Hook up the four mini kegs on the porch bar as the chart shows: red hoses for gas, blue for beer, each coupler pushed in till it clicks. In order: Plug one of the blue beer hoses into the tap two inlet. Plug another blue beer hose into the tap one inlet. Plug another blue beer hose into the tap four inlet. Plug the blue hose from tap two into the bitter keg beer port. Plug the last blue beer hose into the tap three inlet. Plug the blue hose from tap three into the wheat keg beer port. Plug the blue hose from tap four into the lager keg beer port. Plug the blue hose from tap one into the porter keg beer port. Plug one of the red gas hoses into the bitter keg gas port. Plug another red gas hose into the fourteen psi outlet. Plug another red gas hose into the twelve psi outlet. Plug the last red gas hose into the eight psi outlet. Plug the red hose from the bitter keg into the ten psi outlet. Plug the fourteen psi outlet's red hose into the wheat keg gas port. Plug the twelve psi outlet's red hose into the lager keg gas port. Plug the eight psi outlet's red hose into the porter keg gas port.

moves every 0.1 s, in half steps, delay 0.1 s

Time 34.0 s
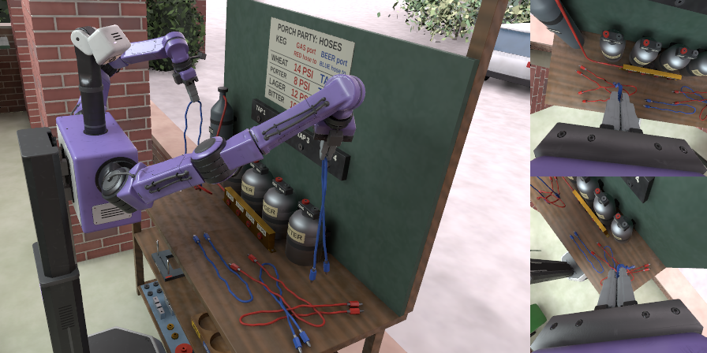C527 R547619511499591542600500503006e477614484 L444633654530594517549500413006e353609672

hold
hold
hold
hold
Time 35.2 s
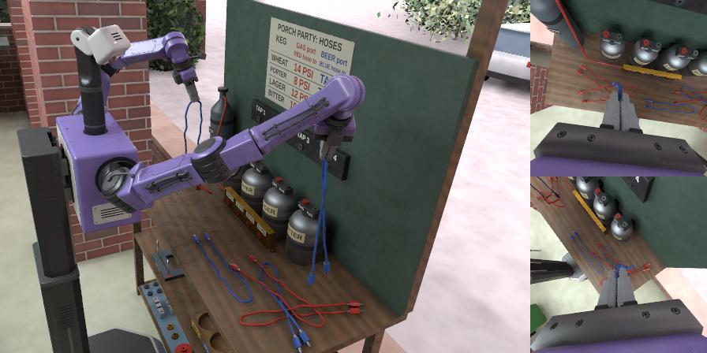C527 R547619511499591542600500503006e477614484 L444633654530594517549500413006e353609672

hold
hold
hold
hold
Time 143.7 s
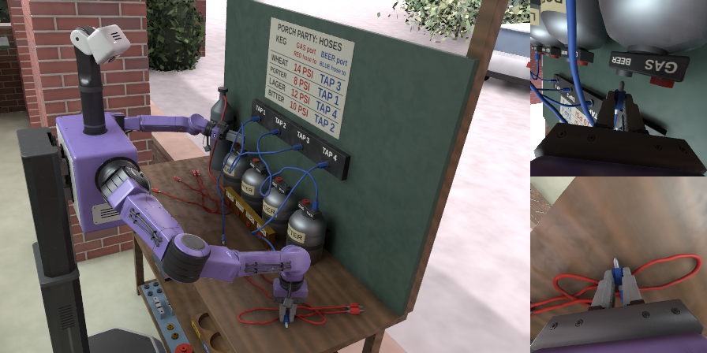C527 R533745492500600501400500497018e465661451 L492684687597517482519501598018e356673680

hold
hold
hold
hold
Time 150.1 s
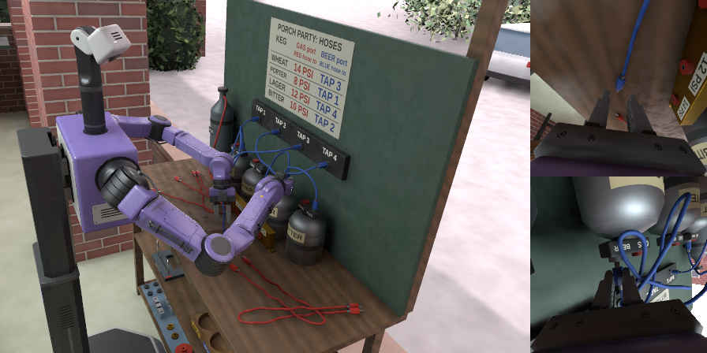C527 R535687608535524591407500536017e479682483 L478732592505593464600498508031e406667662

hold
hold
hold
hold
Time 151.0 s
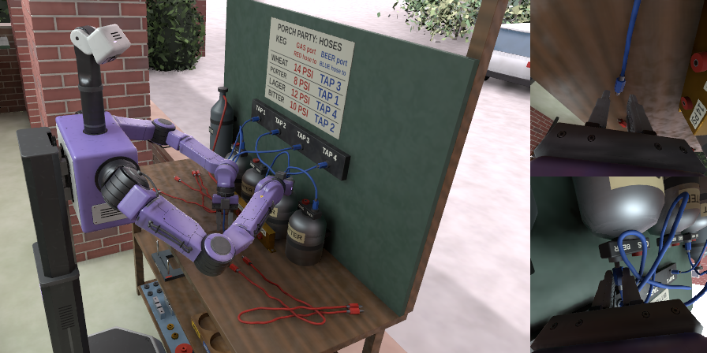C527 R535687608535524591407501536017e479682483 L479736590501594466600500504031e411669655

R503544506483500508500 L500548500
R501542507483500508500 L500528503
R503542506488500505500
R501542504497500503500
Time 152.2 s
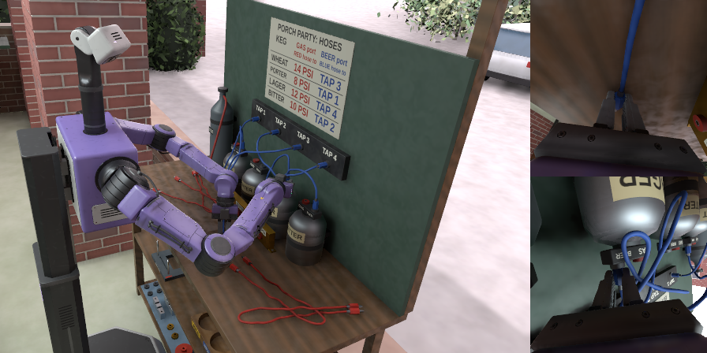C527 R535690608534525590406500535017e479683483 L479746590501594466600500503017e411673653

L500502500
hold
hold
R499502501 L500464506504504496500
R499508501501500499514 L501424513510508491500
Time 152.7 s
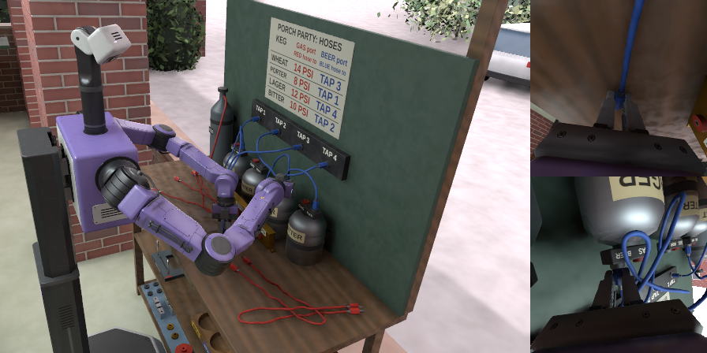C527 R535690608534526590406500535017e479682483 L479746590501594466600500503017e411673653

R499506501 L501380528519518483500
R497504497 L498358542530526476500
R486492469 L498352558538534471500
R475478436 L498352569544540466500
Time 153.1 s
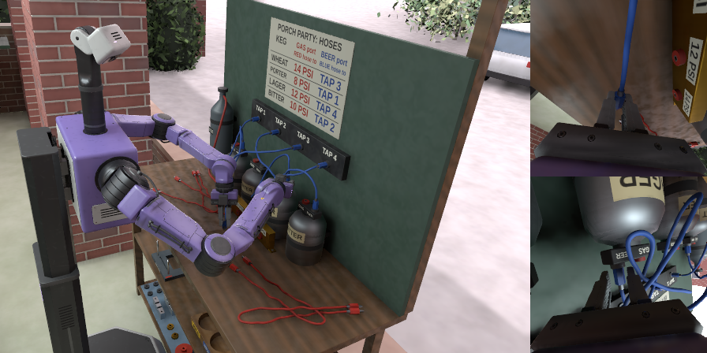C527 R535690607534525591406500535031e479682483 L480729594508597476599490493016e411664658

R467474409 L499356576550544463500
R461476396 L498360579553546461500
R457484391 L501364582555546459500
R455490395500498500500 L505368584553546458500
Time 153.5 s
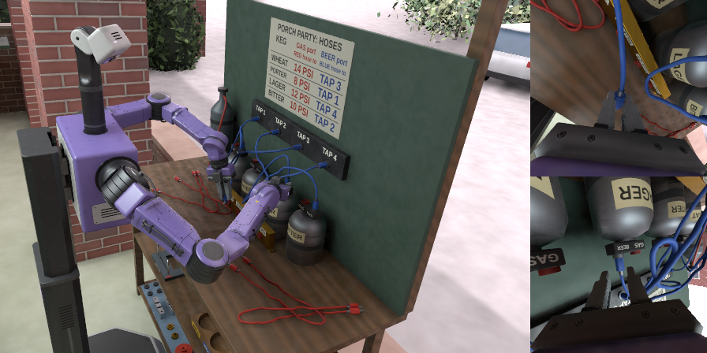C527 R530686594535525590407500536031e475679471 L480707606525597497591476467016e407645664

R459496424502490490500 L508374584552544459500
R463504455504482480500 L510378580549542462500
R464510481506478471500 L515386577547540463500
R465516491508474464500e472536487 L521390578544538466500
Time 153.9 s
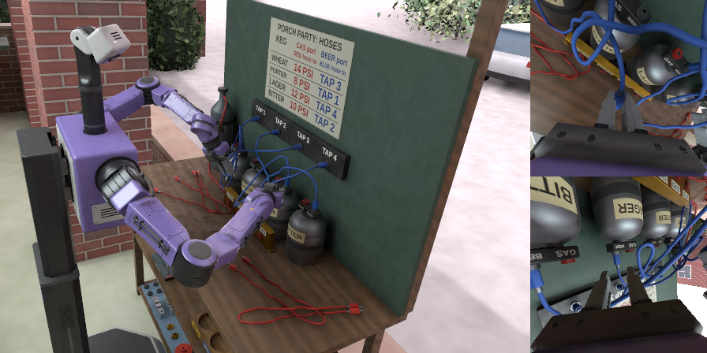C527 R524686582531522592405505530031e469670458 L481687618547587514574470440016e397631669

R461518492508474461500e468550491 L528396577543536467500
R455520492510472457500e471540491 L535408576541534468500
R452520492511470455500e478524490 L541424570540532470500
R449522491511468452500e483518493 L549440569539532468500
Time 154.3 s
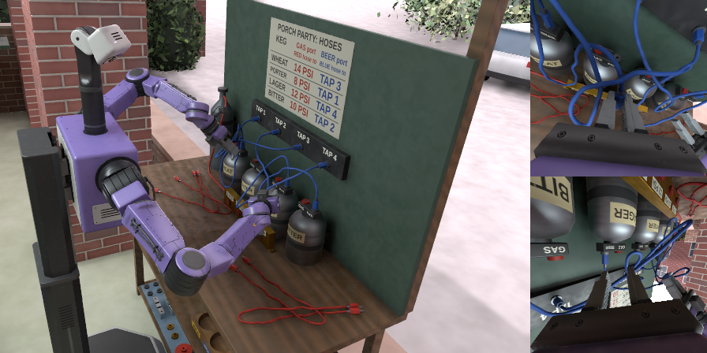C527 R517689581521514597404524517031e465675455 L485672630564574521555475420016e387625672

R443528490513464445500e486518496 L564472569542536463500
R436532488515458436500e486524499 L583502568546540456500
R433536485517454429500e488528505 L596536562548542455500
R436536482516452424500e495528512 L602558551545538457500
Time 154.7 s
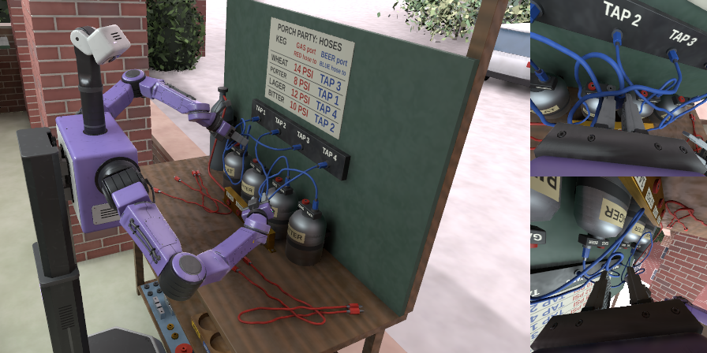C527 R510693580506505600411546503031e462678454 L494667640579557522538484409016e382627675

R443536478514450423500e506514516 L600562537534530467500
R449536479513450424500e522496518 L588556523523522477500
R455534476511450423500e530486522 L559538512512514487500
R462534475511452423500e533484522 L532522506
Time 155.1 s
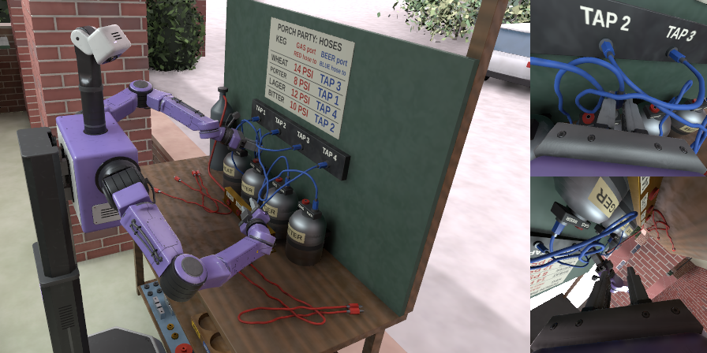C527 R499699577478500598442580487031e463681456 L511676647592536516518499402016e387638676

R466532474510452424500e531484523
R470532473509452423500e530486524
R475532472509452423500e531480523
R480532472507452424500e530478522
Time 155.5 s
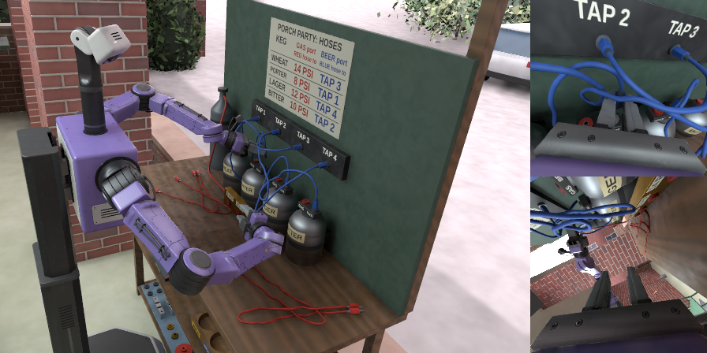C527 R494704573456508589483597483031e467678460 L513678648593533515516500401016e389641676

R483532472507452424500
R487532471506452422500
R490532471506452422500
R495532470506452422500
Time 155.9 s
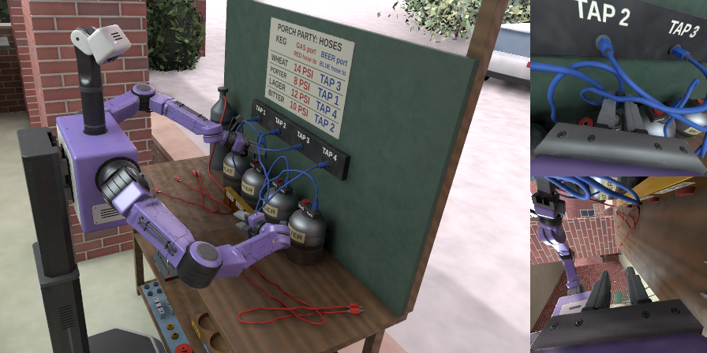C527 R491709568442526577528595489031e471675463 L514678648593533515516499401016e389641676

R499534472504452424500
R503534470504452424500
R509536471504450424500
R513534470504450424500
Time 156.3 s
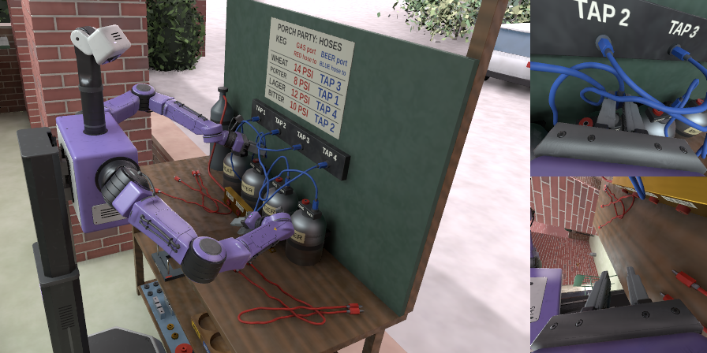C527 R491714564439549562565576503031e474672464 L514678648593533515516499401016e389641676

R519536470504450427500
R524538470503450428500
R534542469501448429500
R548544470502448431500
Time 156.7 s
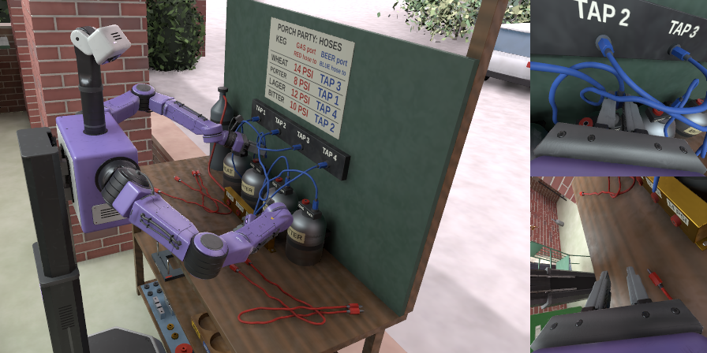C527 R494720559449571549586545526031e475669464 L513678648593533515516499401016e389641676

R557546471501448435500
R561550472501450441500
R557554476500454446500e505508512
R548556481501462456500
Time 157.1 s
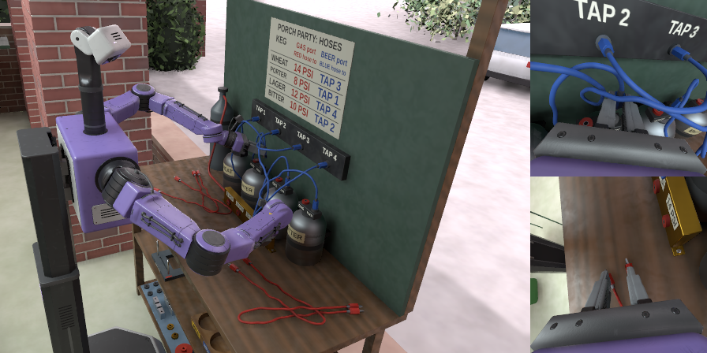C527 R501726556462584538586517547031e476667465 L513678648593533515516499401016e389641676

R532540488500474470500
R517524492501486483500
hold
hold
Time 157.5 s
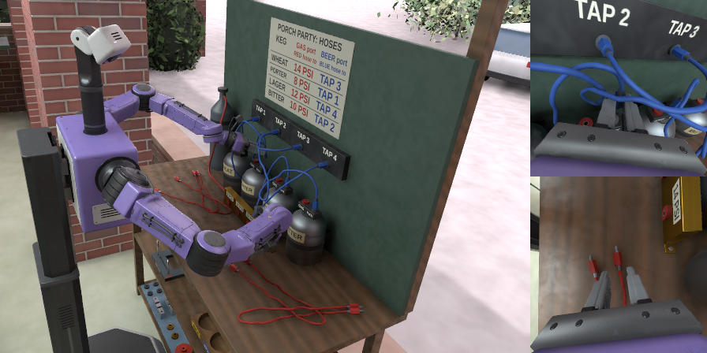C527 R507733553473590533579501562031e476669466 L514678648593533515516499401016e389641676

R500500500
hold
R497504505 L501504499
R483520520 L501520499503500500500
R470536535500498500500 L501536499
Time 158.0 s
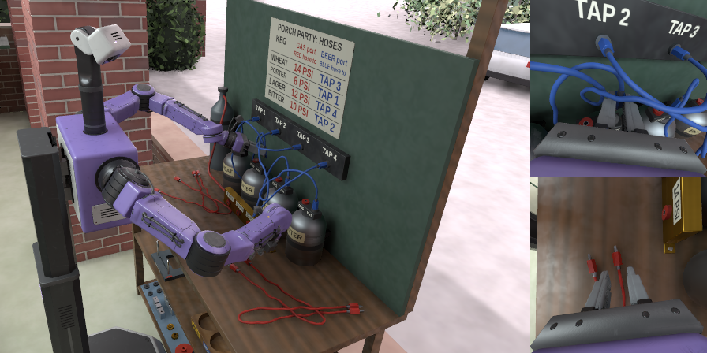C527 R508734553474591533578500562031e476669466 L514678648593533515516499401016e389641676

R467548541 L500544500
R471552534 L500544500
R482552522 L500542500
R489546512 L500540500500500503500
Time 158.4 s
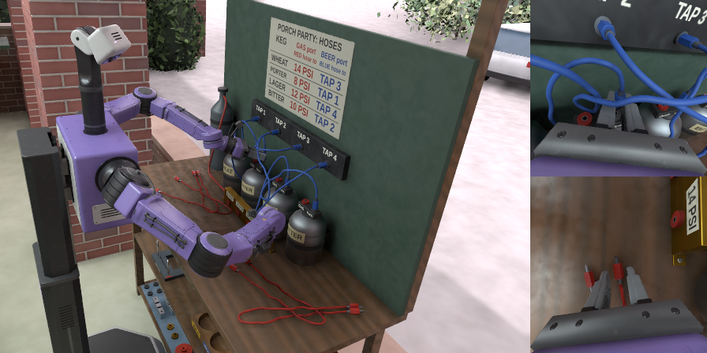C527 R503741559473591533578500563031e477672469 L514684648593533515516501401016e390644676

R496532504 L501540499500500506500
L503544500498500513500
L508550500496500517500
L507546502496500517500
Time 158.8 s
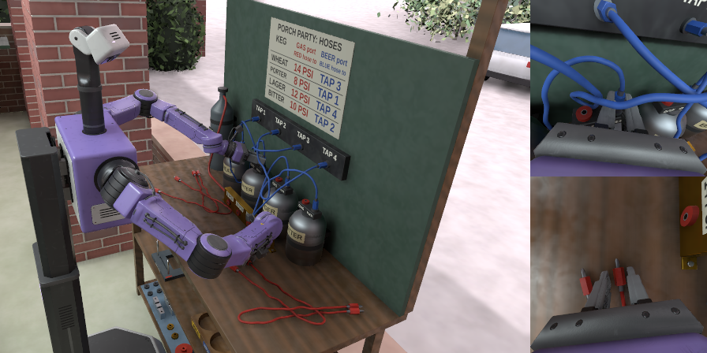C527 R502746560474591533578500563031e477674471 L514688648593535516516501401016e391646675

L506546500498500510500
L504544502500500503500
L503544500500500497500
L503530500500502494500
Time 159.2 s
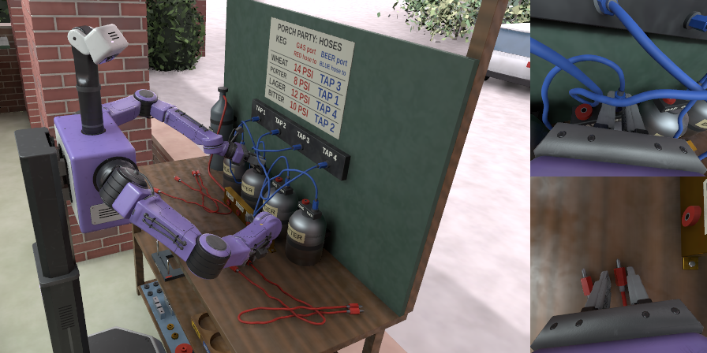C527 R501746560474591533578499563031e477674471 L514690648592535516517501401016e392646675

L501514499
R505504503499500501469 L501498499
L501496499
hold
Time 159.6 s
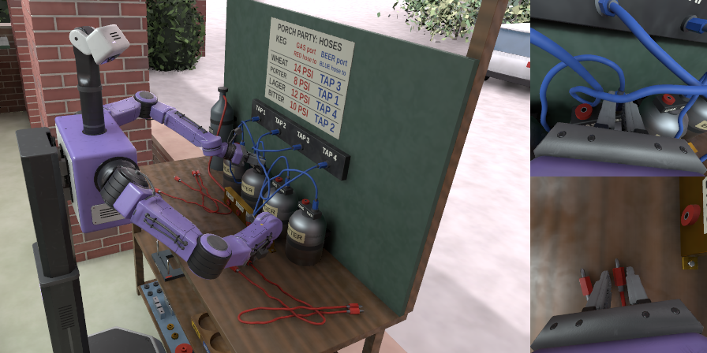C527 R502746560474591533578500563029e477675471 L513690648593532516517501401016e391648675

hold
L501494499500500500500
hold
hold
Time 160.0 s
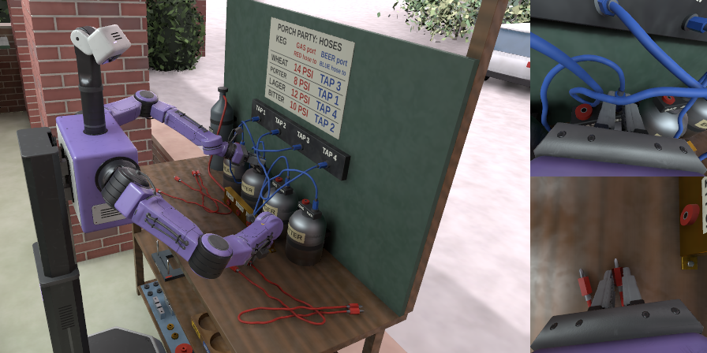C527 R502746560473591532578500563018e477675471 L514690648593534515516501401016e391647676

R500494500 L501496499
R496464504501508501500 L501502499
R492432512503518503500 L501508499500500500515
R484414527504538507500
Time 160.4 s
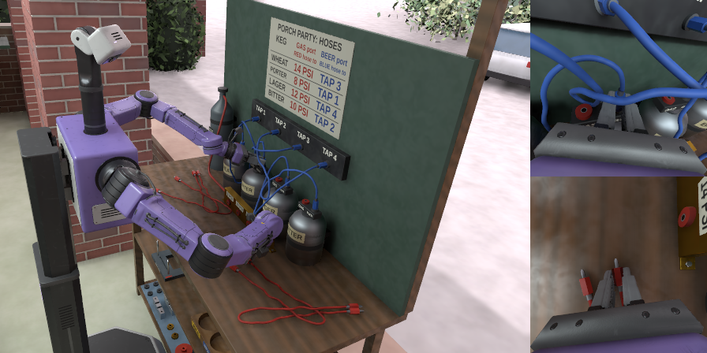C527 R502744560474591533579500562018e477674471 L514690648593534515516501401016e391647676

R476420545505556512500e493490480 L496504498500500500500
R467444559506572516500e489506485 L463496495
R462468566506580516500e489518494 L428486492
R461486570508584517500 L395486484
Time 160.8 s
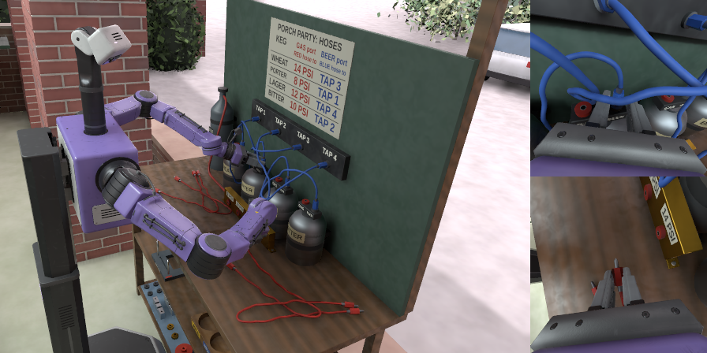C527 R499733566479589541591503541018e476672468 L513691647593534515516501401031e390647676

R460494573508584517500 L375488480
R465496572508586517500 L361498477
R469494573505586517500 L353502476
R468494572503586516500e502542541 L346504474
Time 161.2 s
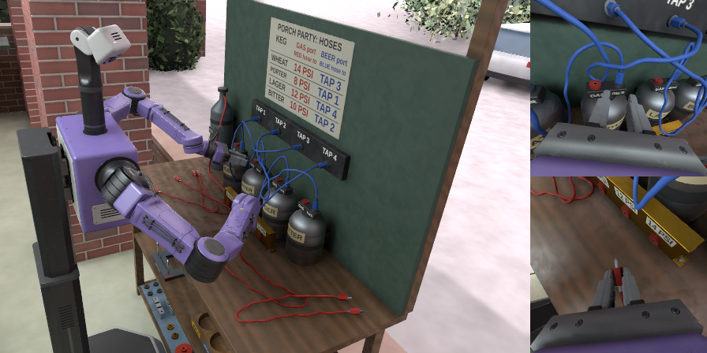C527 R493732578493586551599513492018e475676469 L493689644593534515516501401031e377646681

R466498570502586514500e503550551 L348506477497498500500
R461506567502588514500e499556562 L387514499491486502500
R457516566501588513500e497560572 L430526527486472505500
R464528565501586513500 L470544559475456509500e494516503
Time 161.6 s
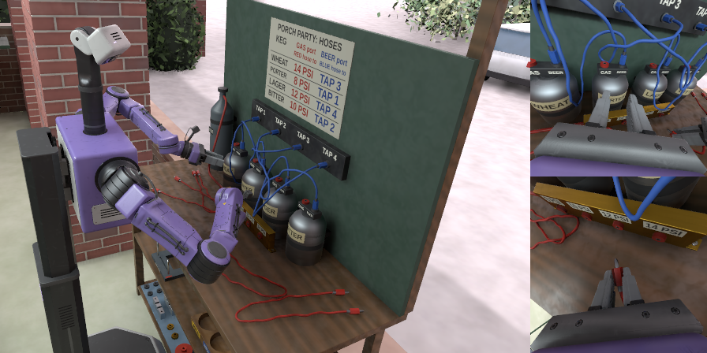C527 R488732587507586551587520455018e476683476 L473689642593534516517499402031e360648684

R476538567502580511500 L488560586470446511500
R505546565501566510500 L489570601465438512500
R525546561501550507500 L483574607464432514500
R529536544 L472572603461428513500
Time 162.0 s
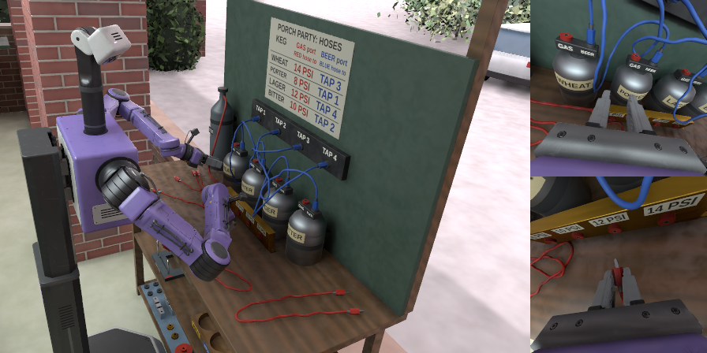C527 R484738599524586544556525421018e475692489 L469699655583544536546485412031e359650684

R521522524499516501500 L462568596460426515500
L450562585460424515500
L441556575458424516500
R500500500 L434550564460424515500
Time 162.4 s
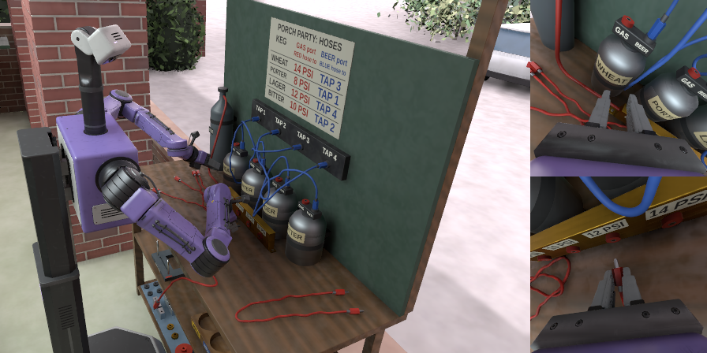C527 R488741603527587542548526416018e474694496 L464708668564557552573475437031e362651684

L429544558460424515500
L426540553460426515500
L424538550458426513500
L421538547457426515500
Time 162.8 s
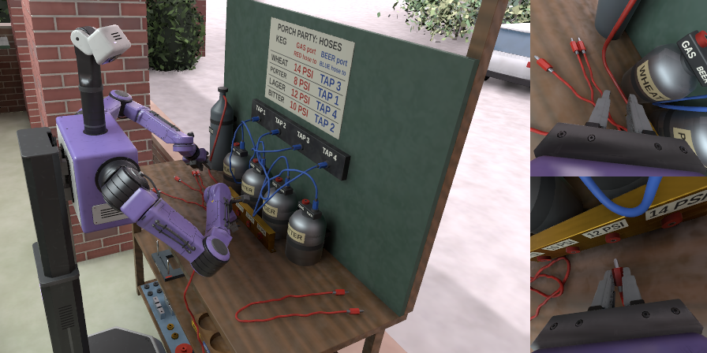C527 R488741603527587541547525416018e474694496 L452716679533575557594472483031e362651684

L419538548457424515500
L418540549458424516500
L418540552460426515500
L419542556461428513500
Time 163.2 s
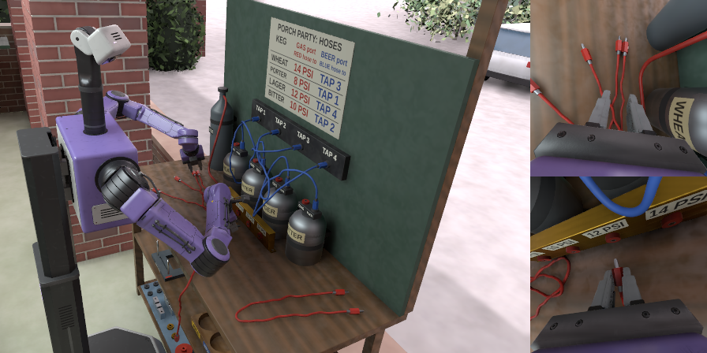C527 R488741603527587541548525416018e474694496 L439723686505589546594480527031e359652684

L422544559462432512500
L430552554467440511500
L443556548473450508500
L463544530481468506500
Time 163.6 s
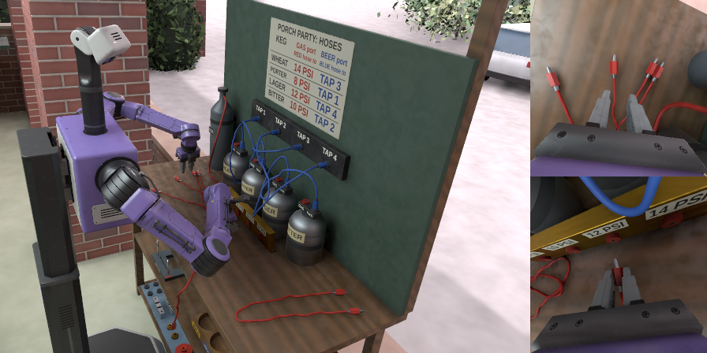C527 R488741603527587541548525416018e474694496 L428730695486596526579495561031e355654684

hold
L491510505
hold
hold
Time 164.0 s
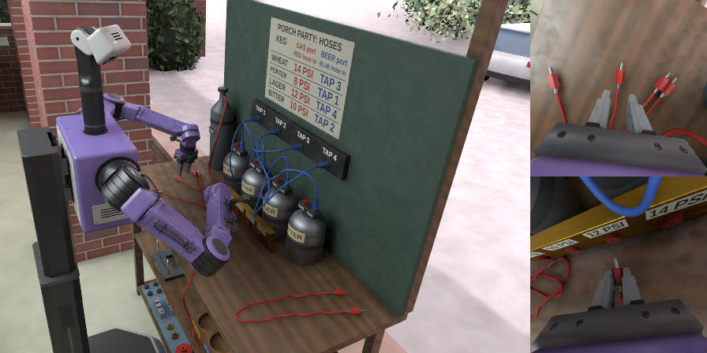C527 R488741603527587541548525416018e474694496 L424734698482597518572500569031e354655684

hold
hold
hold
hold
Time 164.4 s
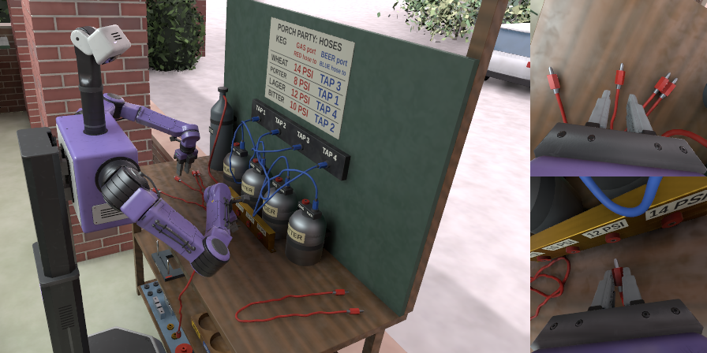C527 R488741603527587541548525416018e474694496 L424734698482597518572500569031e354655684

hold
hold
hold
hold
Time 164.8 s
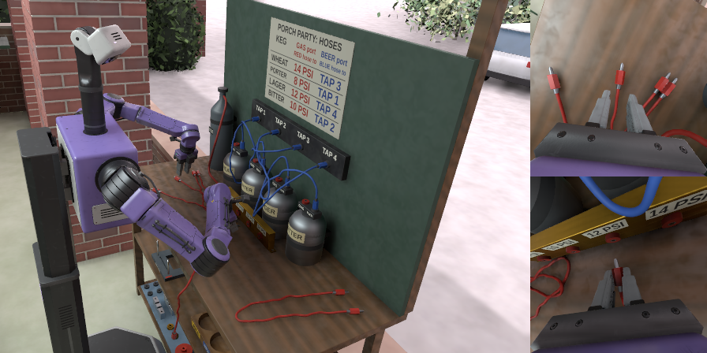C527 R488741603527587541548525416018e474694496 L424734698482597518572500569031e354655684

hold
hold
hold
hold
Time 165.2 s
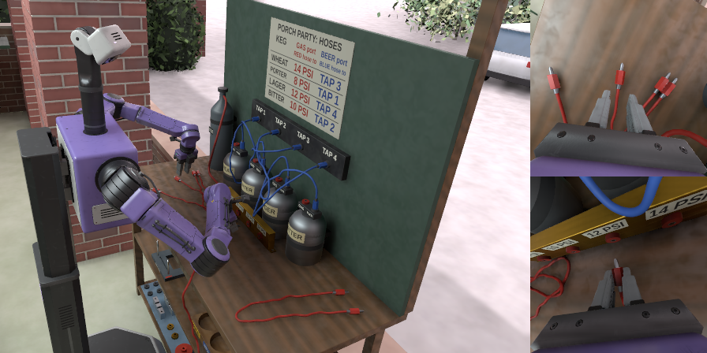C527 R488741603527587541548525416018e474694496 L424734698482597518572500569031e354655684

hold
hold
hold
hold
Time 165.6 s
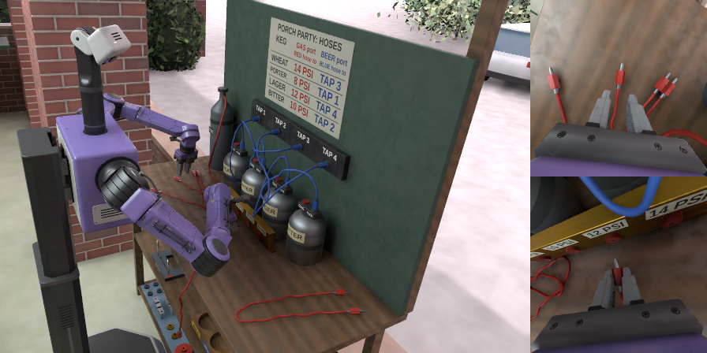C527 R488741603527587541548525416018e474694496 L424734698482597518572500569031e354655684

hold
hold
hold
hold
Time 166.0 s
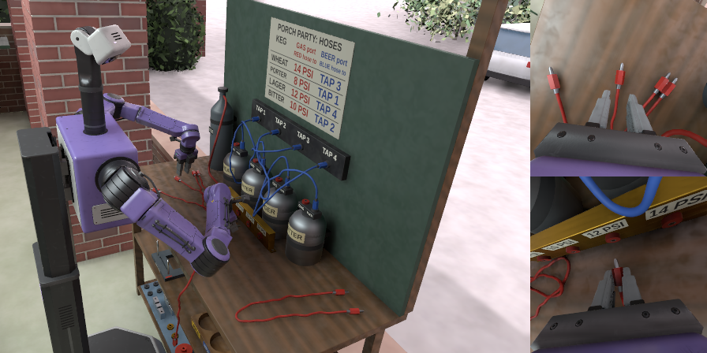C527 R488741603527587541548525416018e474694496 L424734698482597518572500569031e354655684

hold
hold
hold
hold
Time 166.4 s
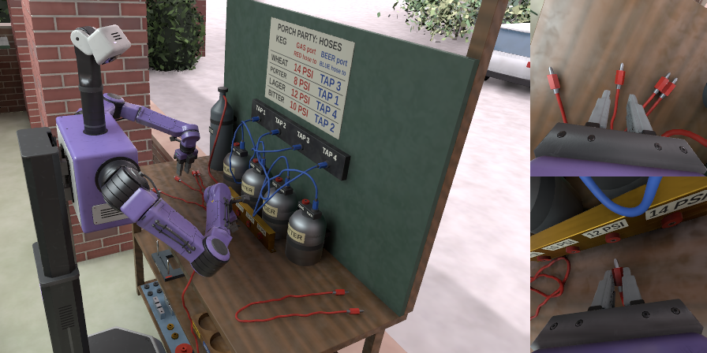C527 R488741603527587541548525416018e474694496 L424734698482597518572500569031e354655684

hold
hold
hold
hold
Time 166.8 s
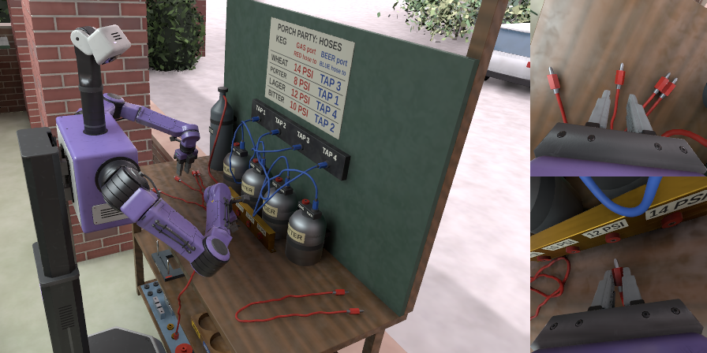C527 R488741603527587541548525416018e474694496 L424734698482597518572500569031e354655684

hold
hold
hold
hold
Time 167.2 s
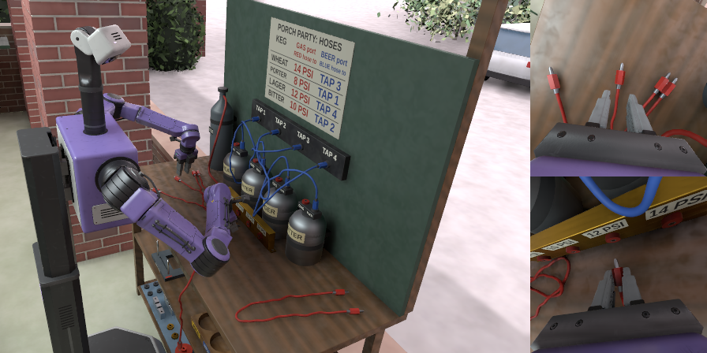C527 R488741603527587541548525416018e474694496 L424734698482597518572500569031e354655684

hold
hold
hold
hold
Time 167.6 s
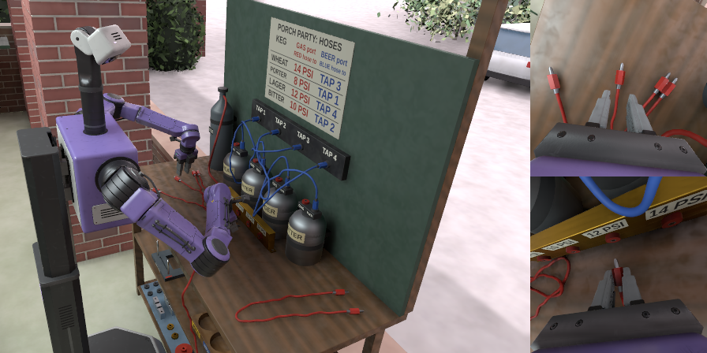C527 R488741603527587541548525416018e474694496 L424734698482597518572500569031e354655684

hold
hold
hold
hold
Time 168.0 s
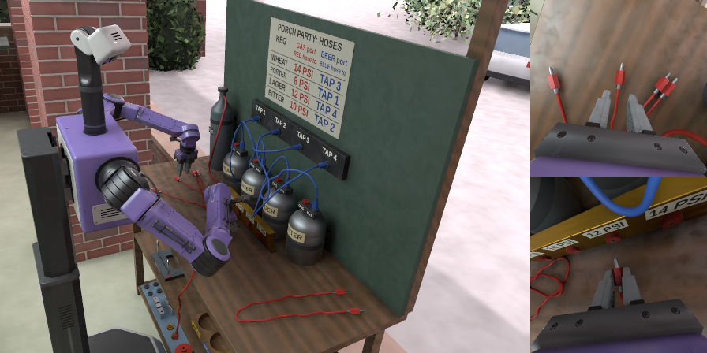C527 R488741603527587541548525416018e474694496 L424734698482597518572500569031e354655684

hold
hold
hold
hold
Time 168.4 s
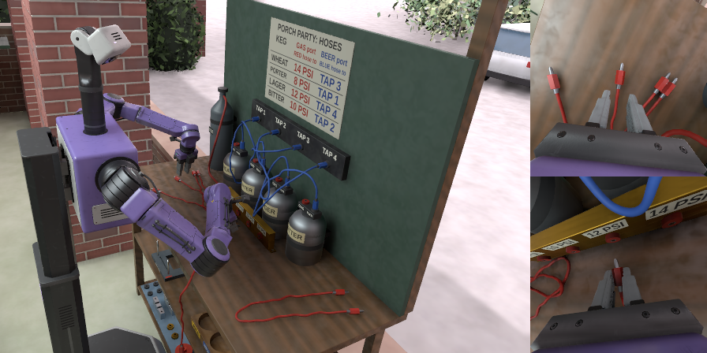C527 R488741603527587541548525416018e474694496 L424734698482597518572500569031e354655684

hold
hold
hold
hold
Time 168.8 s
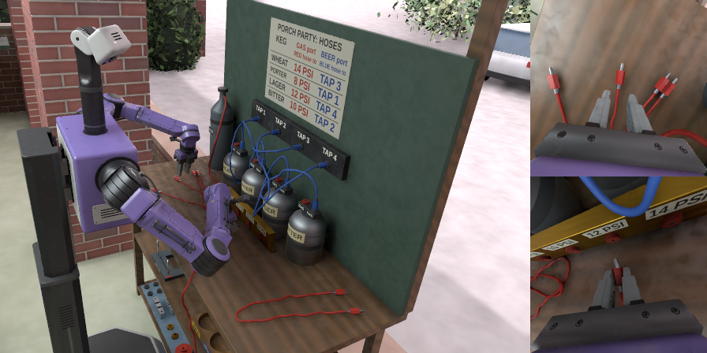C527 R488741603527587541548525416018e474694496 L424734698482597518572500569031e354655684

hold
hold
hold
hold
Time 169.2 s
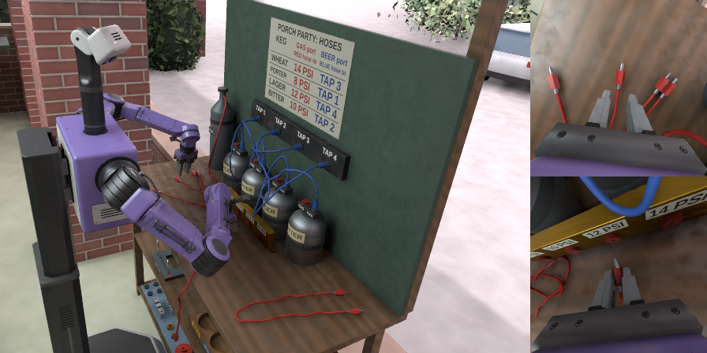C527 R488741603527587541548525416018e474694496 L424734698482597518572500569031e354655684

hold
hold
hold
hold
